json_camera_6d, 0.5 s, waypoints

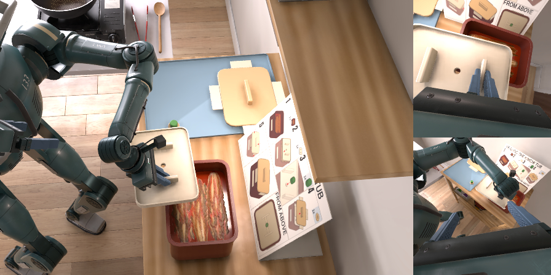R -380 -6 1069, 56 3 83, 78 32 -54, 110. L -113 113 1292, 51 41 76, 17 82 -55, 10. Base. Camera 1340, 4 -56 -82
{"right": {"position": [-0.380, -0.006, 1.069], "rotation": [0.278, -0.947, -0.159, 0.780, 0.319, -0.538], "gripper": 0.110}, "left": {"position": [-0.113, 0.113, 1.292], "rotation": [0.846, -0.405, -0.347, 0.166, 0.818, -0.551], "gripper": 0.010}, "base": [0.000, 0.000, 0.000]}

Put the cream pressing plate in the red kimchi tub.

{"right": {"position": [-0.381, -0.006, 1.068], "rotation": [0.278, -0.947, -0.159, 0.780, 0.319, -0.538], "gripper": 0.110}, "left": {"position": [-0.114, 0.112, 1.291], "rotation": [0.845, -0.405, -0.349, 0.166, 0.819, -0.549], "gripper": 0.000}, "base": [0.065, 0.032, -0.091]}
